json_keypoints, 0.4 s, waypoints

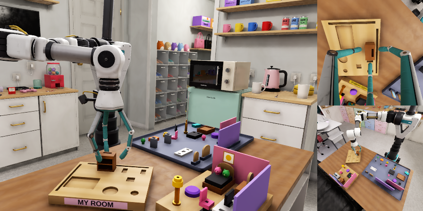R 557 -408 74, 0 0 -100, -9 100 0, 63, tips 0 -37 199, 33 19 199, -33 19 199. Base. Camera 1124 -841 374, -64 74 -20, 75 66 3
{"arm": {"points": [557.1, -407.5, 194.2, 560.7, -449.1, 74.3, 553.6, -366.8, 74.0], "thumb": [0.0, -37.4, 199.1], "index": [32.7, 18.7, 199.4], "middle": [-32.7, 19.2, 199.3]}, "base": [0.0, 0.0, 0.000]}

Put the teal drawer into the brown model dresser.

{"arm": {"points": [555.8, -397.0, 216.0, 556.9, -437.9, 95.8, 554.2, -354.8, 96.3], "thumb": [0.0, -37.2, 199.0], "index": [32.5, 18.3, 199.4], "middle": [-32.9, 19.4, 199.3]}, "base": [0.0, -0.2, 0.000]}
